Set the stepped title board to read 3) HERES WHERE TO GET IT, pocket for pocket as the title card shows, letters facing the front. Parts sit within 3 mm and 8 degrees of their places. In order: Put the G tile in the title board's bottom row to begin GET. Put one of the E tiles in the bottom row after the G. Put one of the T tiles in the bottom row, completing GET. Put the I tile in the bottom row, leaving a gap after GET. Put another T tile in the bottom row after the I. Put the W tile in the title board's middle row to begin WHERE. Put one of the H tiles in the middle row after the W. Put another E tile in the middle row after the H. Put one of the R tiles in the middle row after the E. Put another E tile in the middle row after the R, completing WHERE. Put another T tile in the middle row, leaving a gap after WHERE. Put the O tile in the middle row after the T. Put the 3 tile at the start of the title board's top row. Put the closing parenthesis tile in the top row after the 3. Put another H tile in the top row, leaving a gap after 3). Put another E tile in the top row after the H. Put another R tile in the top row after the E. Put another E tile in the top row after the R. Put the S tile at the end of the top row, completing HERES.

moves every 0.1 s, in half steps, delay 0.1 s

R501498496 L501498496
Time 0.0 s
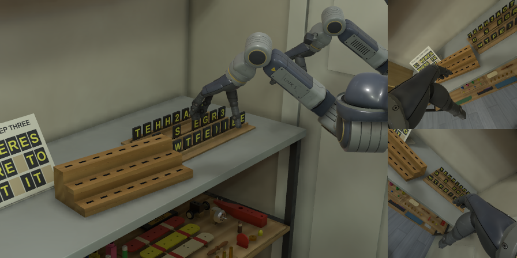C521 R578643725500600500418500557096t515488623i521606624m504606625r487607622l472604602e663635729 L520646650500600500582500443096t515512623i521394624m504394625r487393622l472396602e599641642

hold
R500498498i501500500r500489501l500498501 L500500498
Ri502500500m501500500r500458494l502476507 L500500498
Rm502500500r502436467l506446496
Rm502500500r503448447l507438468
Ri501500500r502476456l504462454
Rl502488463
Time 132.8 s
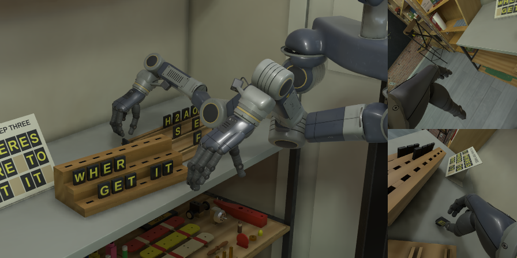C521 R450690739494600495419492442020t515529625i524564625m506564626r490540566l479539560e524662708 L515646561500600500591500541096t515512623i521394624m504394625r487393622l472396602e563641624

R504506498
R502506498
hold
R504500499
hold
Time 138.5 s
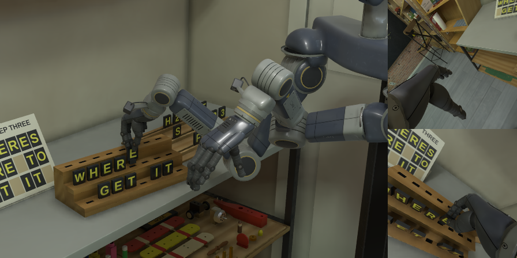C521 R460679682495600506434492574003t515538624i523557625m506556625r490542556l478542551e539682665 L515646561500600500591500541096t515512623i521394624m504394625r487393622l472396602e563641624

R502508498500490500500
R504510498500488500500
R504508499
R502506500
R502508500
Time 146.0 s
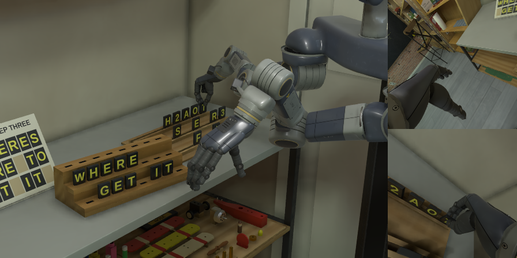C521 R515695833494600504423493564003t515537624i523555626m506554625r490540563l479539557e551651741 L515646561500600500591500541096t515512623i521394624m504394625r487393622l472396602e563641624

R504474498
R502456498r500500497l500500498
R501440494
R500434486r500501497l500500498
R497442474
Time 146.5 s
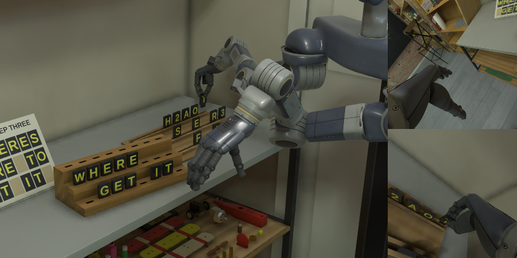C521 R515685833494600505423492564003t515537624i524555626m506555625r490540560l479540554e550649741 L515646561500600500591500541096t515512623i521394624m504394625r487393622l472396602e563641624

R494454467
R491466459r500501498l500501499
R490474455
R490480451
R489484447r499501499l500501499
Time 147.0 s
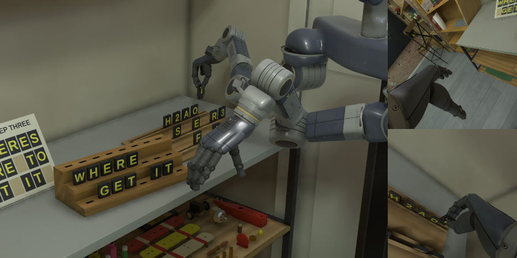C521 R512675822494600505423492564003t515537624i524555625m506555625r490541557l478541552e544654736 L515646561500600500591500541096t515512623i521394624m504394625r487393622l472396602e563641624

R487490443500500500500
R486492439
R486494437498502500500
R483494434
R483494430500502500500
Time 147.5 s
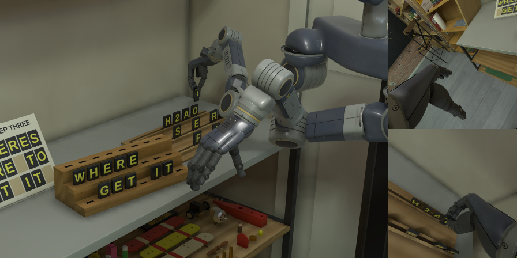C521 R508672806494600505424492565003t515537624i524555625m506555625r490542556l478542551e539663726 L515646561500600500591500541096t515512623i521394624m504394625r487393622l472396602e563641624

R482494426500504500500e481530450
R482494420
R479494414498502500500
R478494408498504500500
R475494402500504498500
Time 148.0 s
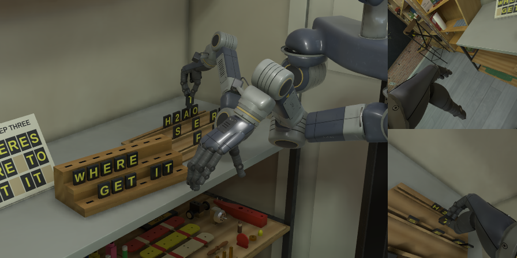C521 R502671784494600506426491567003t515537624i524555626m506555626r490542556l478542551e536672711 L515646561500600500591500541096t515512623i521394624m504394625r487393622l472396602e563641624

R475492398500504498500
R474492396498504500500
R473494397498504500500
R473494397500504500500
R474492396500504500500
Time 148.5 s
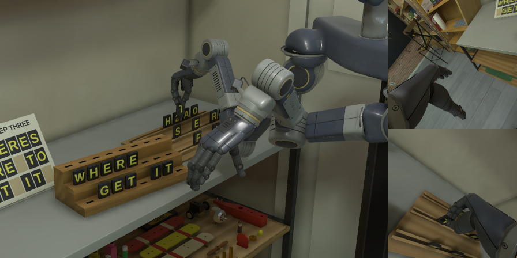C521 R494670755494600506429491570003t515537624i524555626m506555626r490542556l478542551e537680695 L515646561500600500591500541096t515512623i521394624m504394625r487393622l472396602e563641624

R474492396498504498500
R473492397498504500500
R473492397500504500500
R474492396500504500500
R474494396
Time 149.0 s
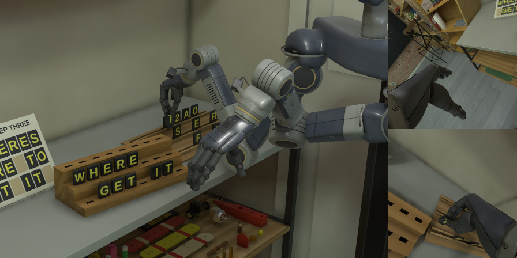C521 R486668726494600507432491573003t515537624i524555626m506555626r490542556l478542551e539684682 L515646561500600500591500541096t515512623i521394624m504394625r487393622l472396602e563641624

R474500396498502498500
R475508400
R479522414500500500500
R486538435i497491496r500501500
R493546463
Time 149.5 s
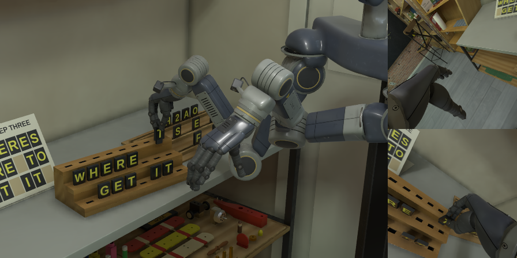C521 R478671700495600507433492574003t515537624i524555625m506555626r490542556l478542551e542685672 L515646561500600500591500541096t515512623i521394624m504394625r487393622l472396602e563641624

R498542486
R502526498
hold
hold
hold
